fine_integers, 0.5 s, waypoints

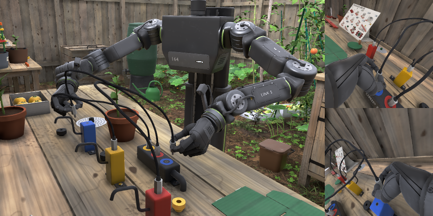R 696 -67 129, 10 90 -43, 98 -15 -8, 3, tips 16 28 91, 15 49 91, 6 39 52, -9 37 46, -19 36 43. L 671 235 88, 43 -76 -49, -85 -52 6, 2, tips 16 -28 90, 15 -49 91, 6 -37 53, -9 -36 47, -18 -35 43. Base. Camera 1215 546 391, -81 -50 -31, -53 85 2
69566,-6669,12856,-16780,-13610,-9797,271,1552,2836,9068,1528,4884,9124,564,3850,5183,-875,3665,4602,-1886,3573,4264,67143,23451,8770,20535,-10992,11511,235,1600,-2816,8987,1527,-4887,9084,554,-3736,5257,-883,-3578,4673,-1819,-3459,4303,0,0,0

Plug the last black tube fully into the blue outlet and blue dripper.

67709,-4854,12019,-16783,-13615,-9798,0,1616,3731,8690,1735,3897,8605,566,3853,5175,-905,3605,4640,-1852,3567,4289,67135,23444,8768,20533,-10988,11509,0,1609,-3617,8603,1632,-4087,8683,555,-3717,5255,-901,-3598,4631,-1783,-3461,4320,9,10,0
